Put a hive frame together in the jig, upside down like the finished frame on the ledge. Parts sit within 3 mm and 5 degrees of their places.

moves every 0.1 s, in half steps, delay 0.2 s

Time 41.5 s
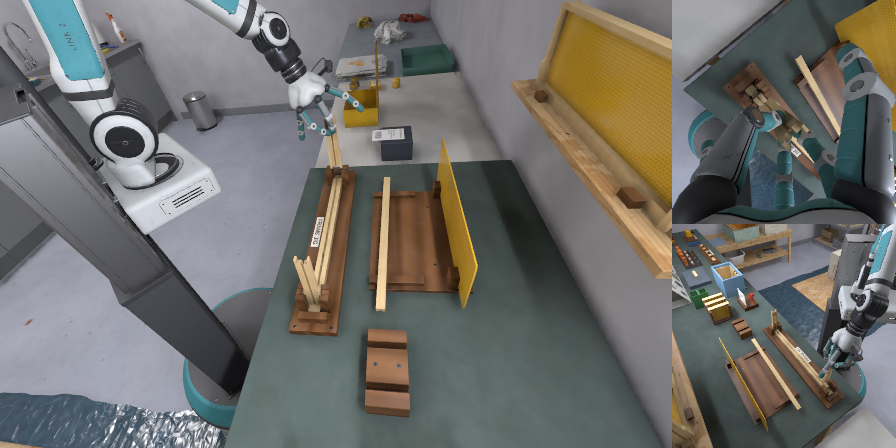C544 R481594443540591495489499401005t500489646i589471645m506509646r494509646l400467640e385475409

R498502507
hold
hold
hold
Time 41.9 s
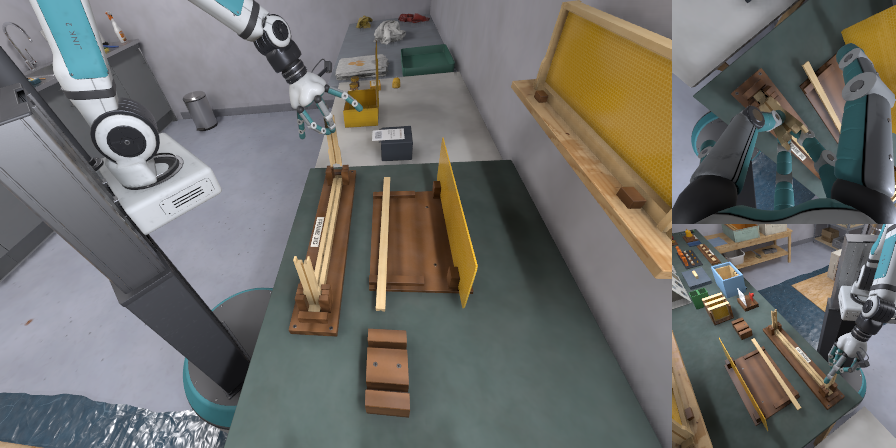C544 R481595446540591495489500401005t500489646i589471645m506509646r494509646l400467640e386475410

hold
hold
R501500494
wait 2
R500498497
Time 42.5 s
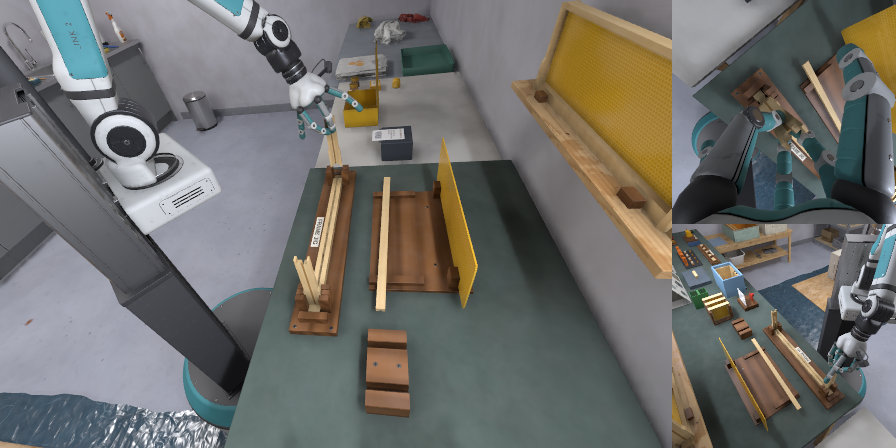C544 R481595445540591496489500401005t500489646i589471645m506509646r494509646l400467640e386475410

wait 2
R499504498
R499512498
R500516497500502500500
R500520497m488474479r512477481
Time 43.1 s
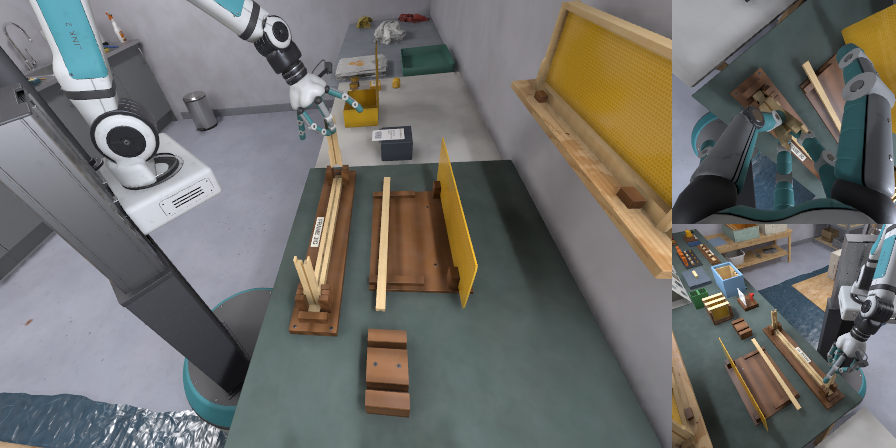C544 R481596445540591496489500401005t500489646i589471645m506509646r494509646l400467640e387475410

R499526498500502500500
R499534498500504500500
R500536497500504500500
R500534497
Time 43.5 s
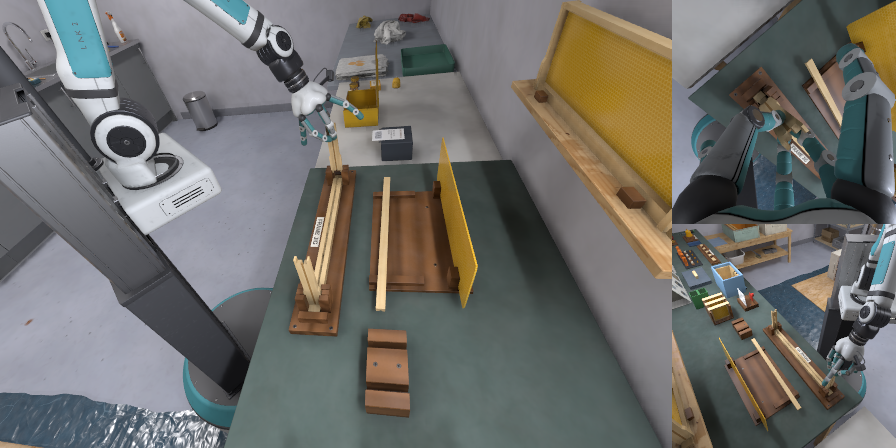C544 R481603445540592494487500401005t500489646i589471645m506508646r494509646l400467640e391476412

R500528497
R499520498t500525482m488479483r511480485
R499512498t500511494m495490494r505491495
Rt500499500m501500500r499500500
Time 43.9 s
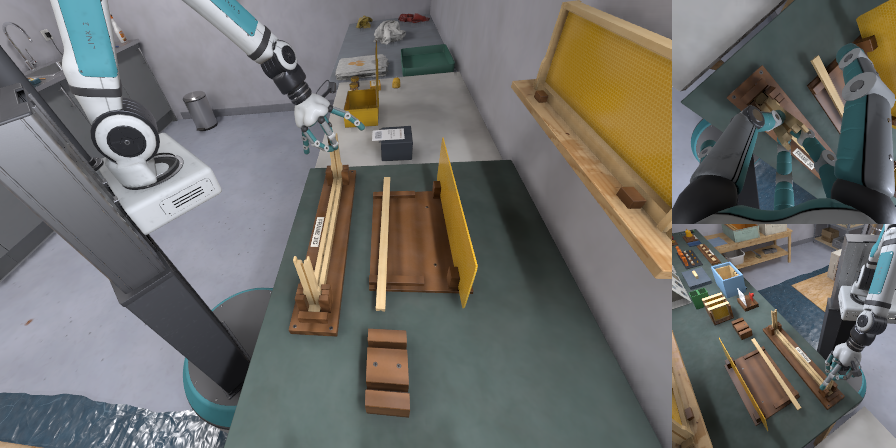C544 R481609445540592494486500401006t500489646i589471645m506509647r494509646l400467640e396477415

hold
R500502497t500500499m500501499r500501499
Rt500500499m500501499r500501499
Rt500499499i502499499m501502499r499502499l499500499
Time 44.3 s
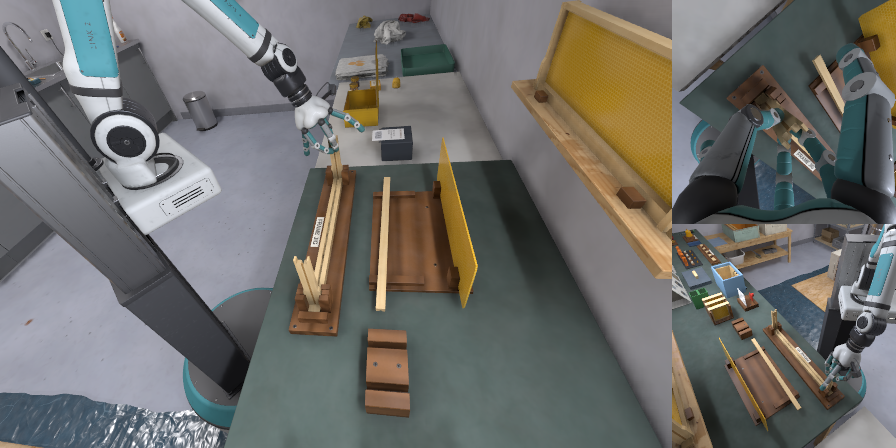C544 R481610445540592494486500401010t500486647i589471645m507510647r493511646l400467640e396477415

R499498498t500495500i507498497m504506500r496504500l496499497
R494486499t500493500i512496493r496504501l492497494
R487470500t500495501i513496492l491497493
R479448499t500499500i513496491m501501500l492498494
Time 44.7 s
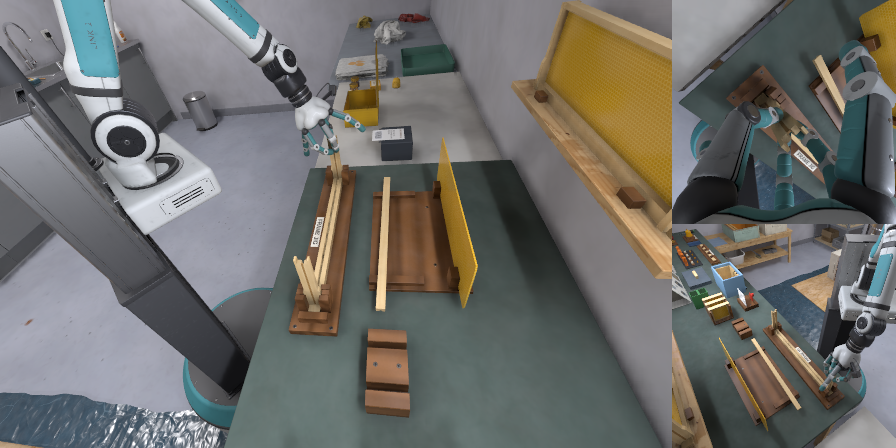C544 R480608445540591494486500401021t500481646i597468641m511515646r490514646l395466636e395477415

R472424497500498500500i513496490r500500501l494498494
R490432485495488504500t500503500m499498500r501499500
R526464465492476509500t500506497i504499497m497496498r504495497l498499498
R553490451489470512500t500501500i502499498m500499500r501499499l496499496
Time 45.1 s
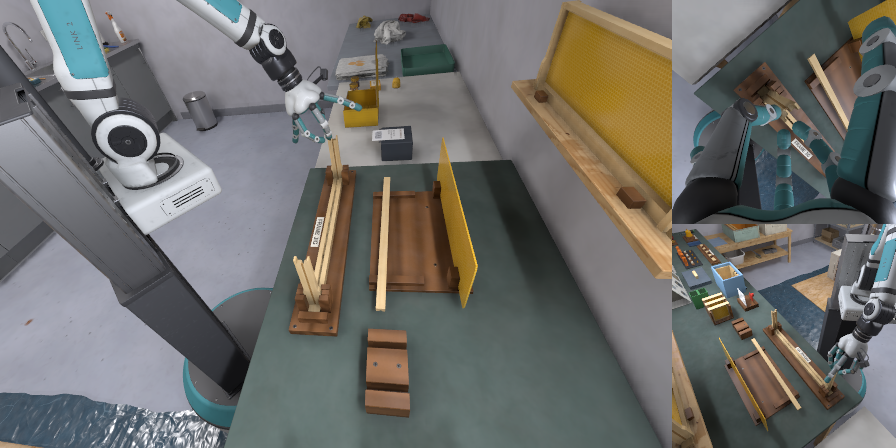C544 R477595443539592495493497400020t500482646i611464630m511515646r489514647l391465633e384474408

R560498447489468512500t500502499m499498499r502498499l496499496
R560498450488466510500t500508496i496501503m496494496r505494496l499500499
R559498449489466509500t500500501i501500500m499500500r500501500l497499497
R559498449491466510500t500504498i499501502m497497498r502497498l498499498
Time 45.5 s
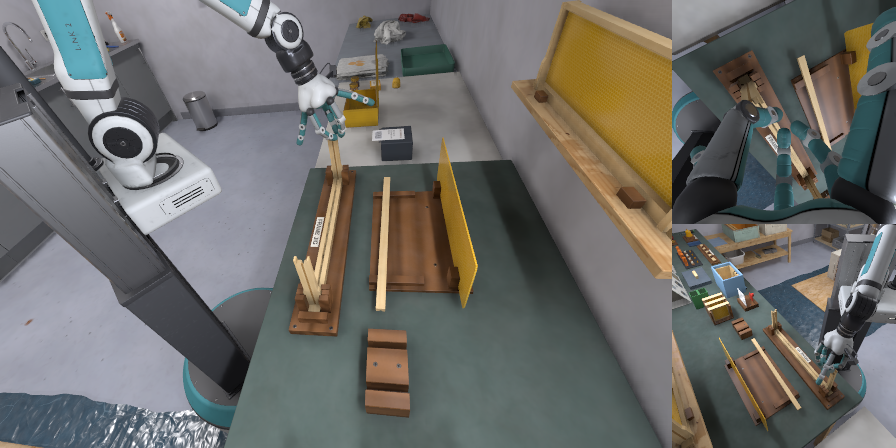C544 R489594434533594496514490402012t500486644i611464630m509512645r492511645l391465633e391476409

R559498449491466510500t500495503i502499498m502503503r497504503l495498496
R559500449491466510500l496499496
R556500448492466509500
R556498448492464509500
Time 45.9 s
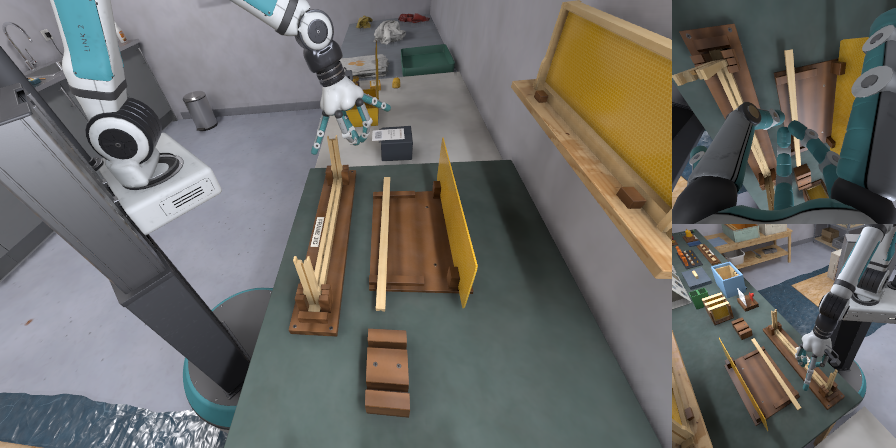C544 R502594423526597497540486409014t500485646i612464630m509512646r491512646l389464631e402479409

R556498448492464509500
R557498450495466509500
R557500450495466509500
R557502450495466509500
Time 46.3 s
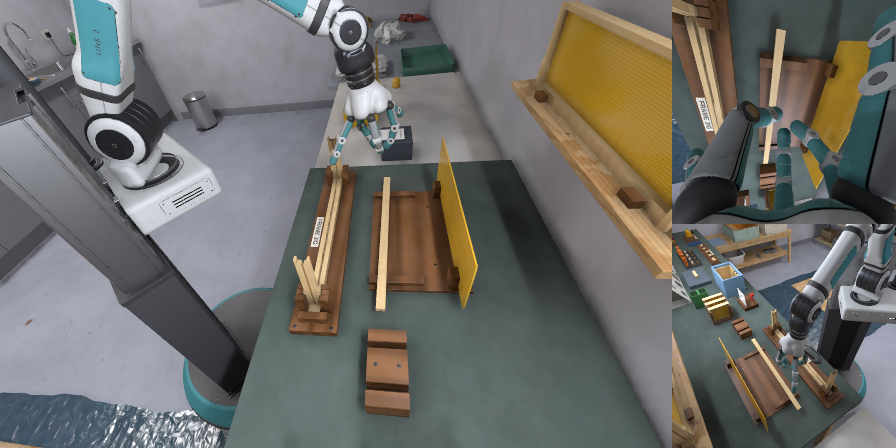C544 R517594411518598498566486426017t500484647i612463629m510513647r490513647l388464629e414483406

R557502450496466508500
R556502448496464508500
R556504448496464508500
R556506451496466508500
